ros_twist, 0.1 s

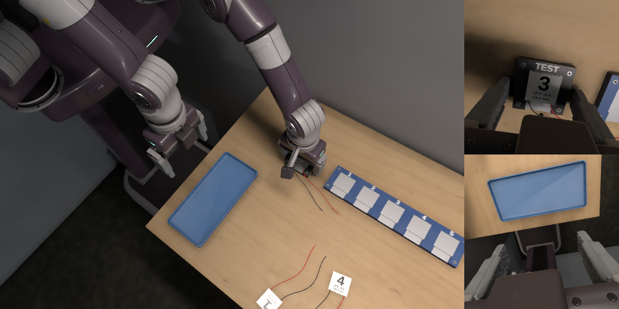R 401 -101 199, 0 0 -100, 0 -100 0, 94. L 570 102 17, 0 9 -100, 100 0 0, 85. Camera 732 -261 806, -36 31 -88, 78 61 -10

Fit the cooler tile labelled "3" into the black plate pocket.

right_twist: {linear: {x: 0.000, y: 0.000, z: 0.000}, angular: {x: 0.00, y: 0.00, z: 0.00}}
right_gripper: {position: 0.094}
left_twist: {linear: {x: -0.003, y: -0.080, z: 0.001}, angular: {x: 0.00, y: 0.00, z: 0.00}}
left_gripper: {position: 0.085}
